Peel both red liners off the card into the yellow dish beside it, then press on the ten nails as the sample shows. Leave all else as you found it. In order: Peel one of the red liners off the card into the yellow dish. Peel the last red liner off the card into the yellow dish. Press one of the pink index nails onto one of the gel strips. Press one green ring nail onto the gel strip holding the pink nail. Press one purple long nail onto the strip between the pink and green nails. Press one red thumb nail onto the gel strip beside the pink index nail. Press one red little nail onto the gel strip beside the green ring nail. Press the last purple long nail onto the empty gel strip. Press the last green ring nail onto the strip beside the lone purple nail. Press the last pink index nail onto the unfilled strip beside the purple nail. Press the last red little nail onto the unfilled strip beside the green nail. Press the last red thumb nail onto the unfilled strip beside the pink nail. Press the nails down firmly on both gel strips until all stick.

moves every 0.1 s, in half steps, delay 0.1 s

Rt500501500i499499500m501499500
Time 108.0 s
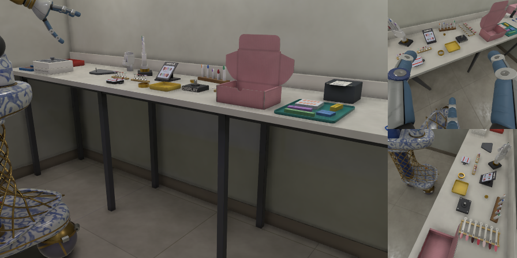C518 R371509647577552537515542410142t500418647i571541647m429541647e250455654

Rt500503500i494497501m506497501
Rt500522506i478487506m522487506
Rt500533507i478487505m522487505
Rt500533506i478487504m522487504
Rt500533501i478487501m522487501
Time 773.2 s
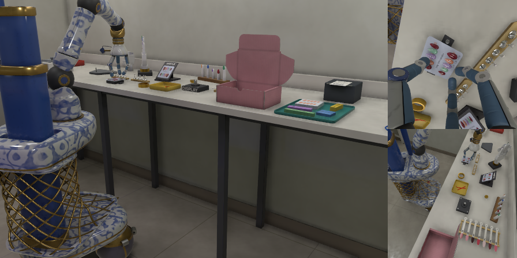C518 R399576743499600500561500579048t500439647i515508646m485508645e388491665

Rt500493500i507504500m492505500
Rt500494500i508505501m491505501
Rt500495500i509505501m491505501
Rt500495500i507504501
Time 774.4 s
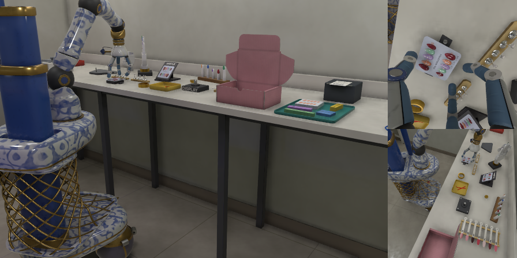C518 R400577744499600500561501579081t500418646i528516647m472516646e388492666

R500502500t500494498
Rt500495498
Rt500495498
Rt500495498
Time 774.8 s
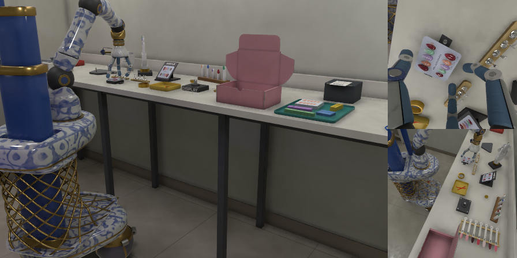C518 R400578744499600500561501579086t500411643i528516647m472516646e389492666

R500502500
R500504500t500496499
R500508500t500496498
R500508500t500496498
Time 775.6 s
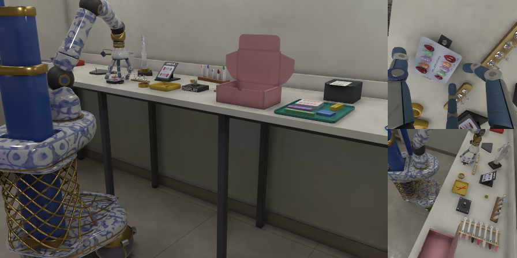C518 R400581744499600500561500579091t500403640i528516647m472516646e389493667

R501506498
hold
R500502500
hold
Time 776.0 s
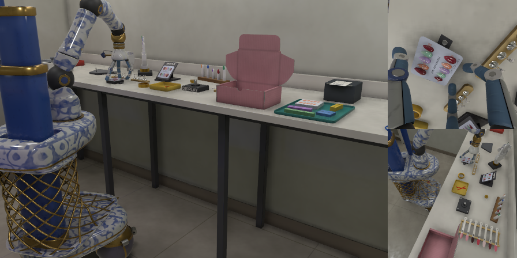C518 R400582744499600500561500579091t500404640i528516647m472516646e389493667

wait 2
R499500497
R497502496
R497504496
R496504498
R497502496
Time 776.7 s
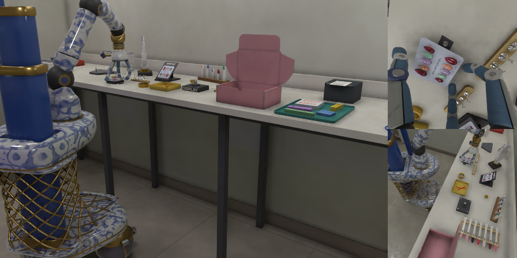C518 R399582743499600500561500579091t500404640i528516647m472516646e389493667

R497500496
hold
R499498497
R497498496
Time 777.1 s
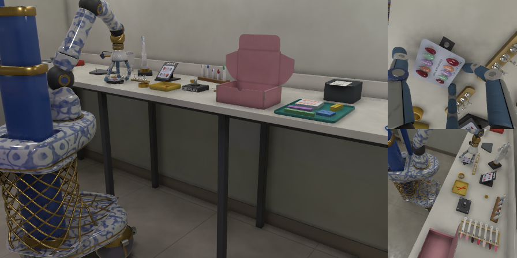C518 R399583743499600500561500579091t500404640i528516647m472516646e389492666

hold
R498500499m500500501
R498500499m500499501
R499500497m501498501
Rm501497500
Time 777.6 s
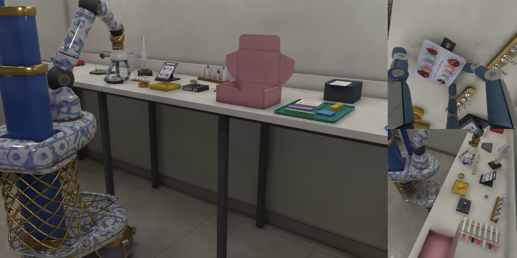C518 R398583742499600500561500579092t500404640i528516647m472517647e388492666

Rm502496499
Rm502496498
R498498499m502495498
Rm501495497
Rm500495498
hold
Rm499494499
Rm499494500
R497500496m499493501
Rm500493502
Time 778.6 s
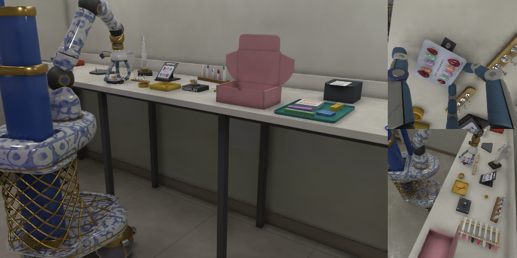C518 R398583742499600500561500579092t500404640i528516647m471517646e388492666

R497500496m501492501
Rm502500500
R499500497m501505499
hold
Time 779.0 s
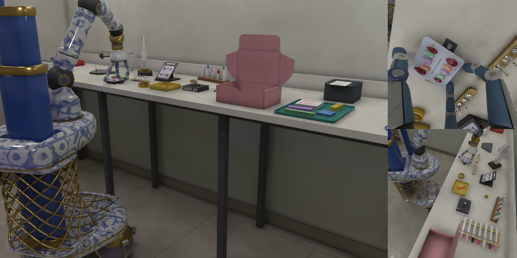C518 R398583741499600500561500579090t500404640i528516647m473512647e388492666

Rm500504500
hold
Rm500501500
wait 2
Rt500499499
hold
R500502500
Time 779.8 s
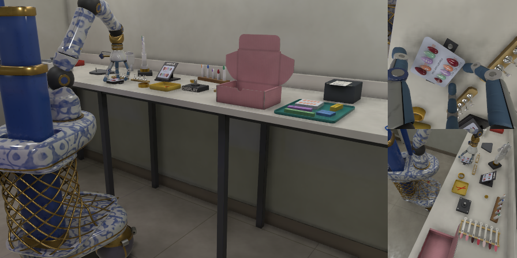C518 R398583741499600500561500579091t500403640i528516647m473516647e388491666

Rt500499499
R500500500
hold
Rt500507504
Rt500506504
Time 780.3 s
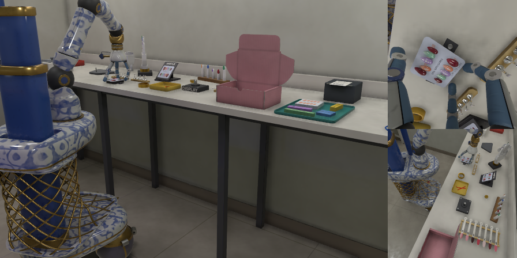C518 R398583741499600500561500579091t500403640i528516647m473516647e388491666

Rt500506504
Rt500505503
hold
hold
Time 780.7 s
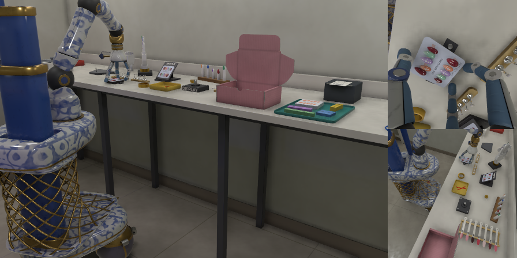C518 R398583741499600500561500579086t500411644i528516647m473516647e388491666

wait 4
Rt500499499
hold
hold
Rt500501500
Rt500502501
Rt500503501
Rt500503501
hold
Rt500503501
Rt500503501
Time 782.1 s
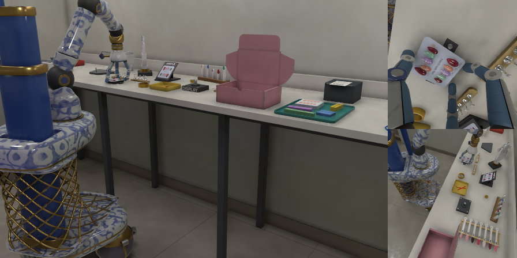C518 R398583741499600500561500579082t500416646i528516647m473516647e388491666

hold
Rt500503500
hold
hold
hold
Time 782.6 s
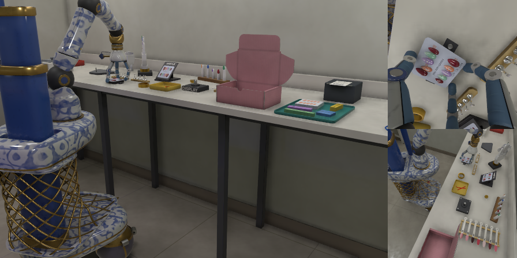C518 R398583741499600500561500579080t500419646i528516647m473516647e388491666

Rt500503501
hold
hold
Rt500501500
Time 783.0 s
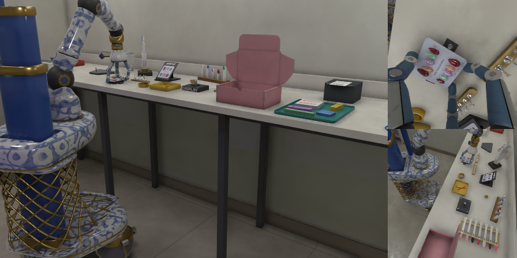C518 R398583741499600500561500579079t500421646i528516647m473516647e388491666

hold
Rt500499499
Ri499499499
Rt500498499
Rt500501500
Ri501500501
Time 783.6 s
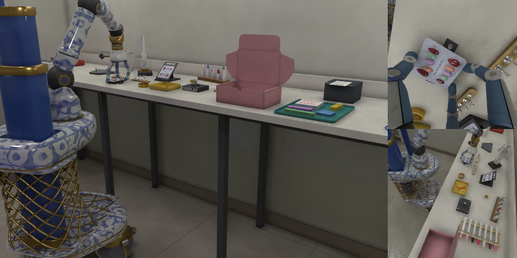C518 R398583741499600500561500579079t500420645i527516646m473516647e388491666

Rt500502501
hold
hold
R502500501
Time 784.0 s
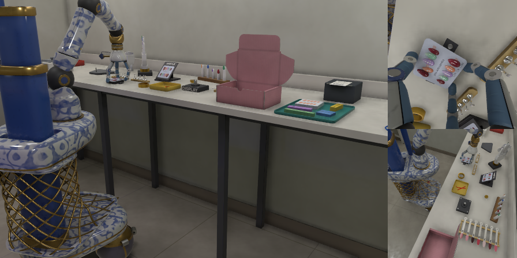C518 R398583741499600500561500579079t500421646i528516647m473516647e388491666

Rt500500501
R502502501
hold
R503502499t500501500
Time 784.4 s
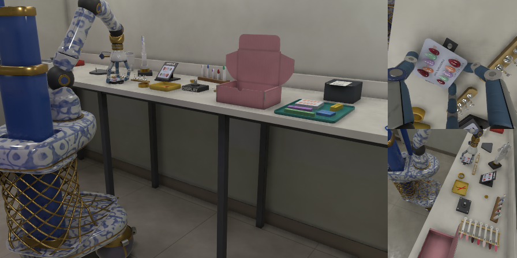C518 R398583741499600500561501579079t500421647i528516647m473516647e388492666

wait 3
R500500500
hold
hold
Rt500502502
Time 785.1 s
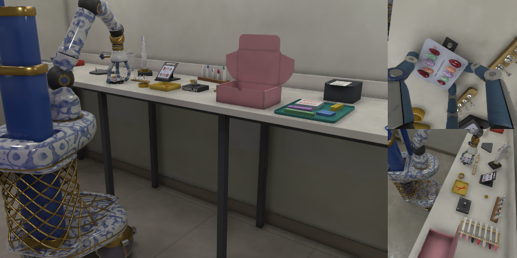C518 R398583741499600500561501579079t500422646i528516647m473516647e388492666

hold
hold
Rt500497500
Rt500496499
